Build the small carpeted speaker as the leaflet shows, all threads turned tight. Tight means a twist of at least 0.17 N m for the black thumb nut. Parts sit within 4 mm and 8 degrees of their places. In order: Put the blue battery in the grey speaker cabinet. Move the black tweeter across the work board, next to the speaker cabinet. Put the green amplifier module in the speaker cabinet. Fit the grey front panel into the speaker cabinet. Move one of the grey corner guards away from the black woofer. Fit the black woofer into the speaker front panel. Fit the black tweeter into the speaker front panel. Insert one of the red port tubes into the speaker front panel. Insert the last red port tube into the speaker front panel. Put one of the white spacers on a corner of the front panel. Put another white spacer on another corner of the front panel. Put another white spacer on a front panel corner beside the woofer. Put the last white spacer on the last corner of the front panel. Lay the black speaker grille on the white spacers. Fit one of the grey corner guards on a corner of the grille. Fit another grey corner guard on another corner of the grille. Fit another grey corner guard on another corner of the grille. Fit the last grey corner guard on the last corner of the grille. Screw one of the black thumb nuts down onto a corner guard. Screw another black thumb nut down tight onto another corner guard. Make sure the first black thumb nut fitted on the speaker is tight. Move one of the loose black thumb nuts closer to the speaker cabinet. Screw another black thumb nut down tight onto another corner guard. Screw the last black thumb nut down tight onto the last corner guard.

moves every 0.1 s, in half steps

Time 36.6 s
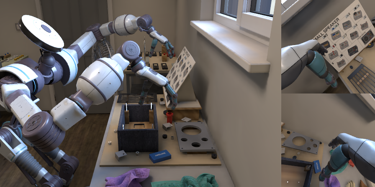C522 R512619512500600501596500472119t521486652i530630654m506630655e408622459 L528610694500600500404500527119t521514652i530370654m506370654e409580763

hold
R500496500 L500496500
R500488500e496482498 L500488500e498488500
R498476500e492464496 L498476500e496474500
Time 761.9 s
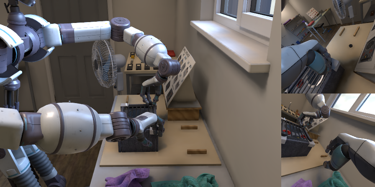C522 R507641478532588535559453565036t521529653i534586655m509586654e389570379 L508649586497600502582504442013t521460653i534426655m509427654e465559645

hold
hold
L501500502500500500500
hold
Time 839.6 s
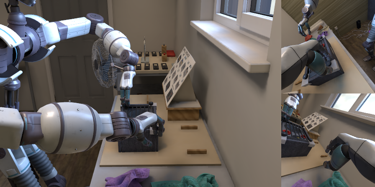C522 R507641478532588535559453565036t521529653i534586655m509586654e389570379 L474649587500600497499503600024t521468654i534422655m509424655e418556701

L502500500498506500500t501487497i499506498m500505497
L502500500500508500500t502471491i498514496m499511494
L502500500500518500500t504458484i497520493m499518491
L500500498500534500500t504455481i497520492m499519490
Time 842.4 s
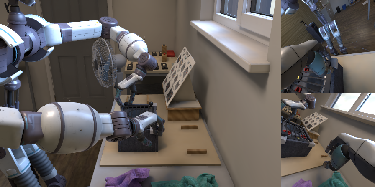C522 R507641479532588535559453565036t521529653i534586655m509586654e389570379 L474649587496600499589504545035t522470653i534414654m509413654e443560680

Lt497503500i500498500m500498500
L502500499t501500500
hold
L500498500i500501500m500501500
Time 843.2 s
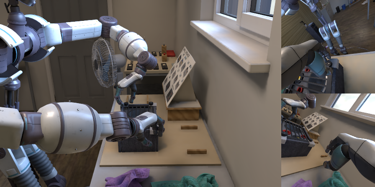C522 R507641478532588535559453565036t521529653i534586655m509586654e389570379 L474647587497600499590503544037t521471653i534414654m509413654e443559680

L500466500e497482503
L500462500e498482501
L500470500
L500478500
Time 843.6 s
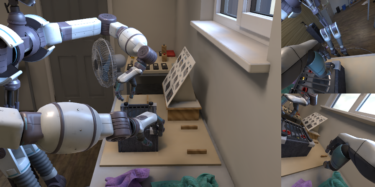C522 R507641478532588535559453565036t521529653i534586655m509586654e389570379 L475640587497600499590503544037t521471653i534414654m509413654e442555681

hold
L500498500
hold
hold
hold
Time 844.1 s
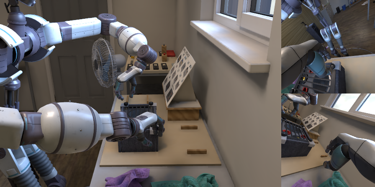C522 R507641478532588535559453565036t521529653i534586655m509586654e389570379 L474639587497600499590504544037t521471653i534414654m509413654e442555681

L501488527500488500500t500504500i500495500m500496500
L502474558500476500500t500508500i500492500m500492500
L501462589500458500500t500511500i500489500m500489500e412486579
L499458605500444500500e392486586
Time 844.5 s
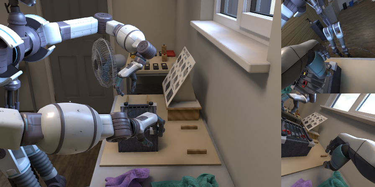C522 R507641478532588535559453565036t521529653i534586655m509586654e389570379 L475634597497600498581503559051t521478653i534406654m509406654e432554691

L500456609500440500500e380490586
L500458601500444500500e385496572
L501466579500458500500e411500550
L502476556500476500500
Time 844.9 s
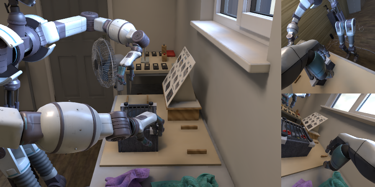C522 R507641479532588535559453565036t521529653i534586655m509586654e389570379 L474626618498600497552504585060t521482653i534402654m509402654e409553706

L503486530500490500500
hold
hold
hold
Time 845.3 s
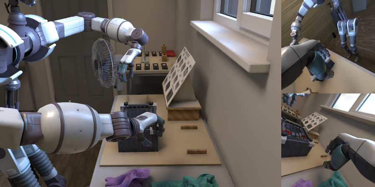C522 R507641478532588535559453565036t521529653i534586655m509586654e389570379 L475624622498600497548504588060t521482653i534402654m509402654e405553708

hold
hold
hold
hold
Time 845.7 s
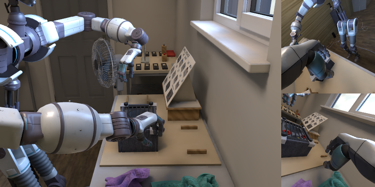C522 R507641478532588535559453565036t521529653i534586655m509586654e389570379 L475624622498600497548504588060t521482653i534402654m509402654e405553708

hold
hold
hold
hold
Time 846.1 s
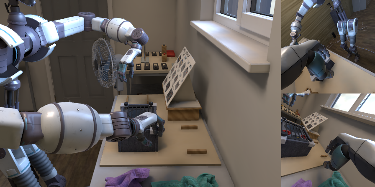C522 R507641478532588535559453565036t521529653i534586655m509586654e389570379 L475624622498600497548504588060t521482653i534402654m509402654e405553708

hold
hold
hold
hold
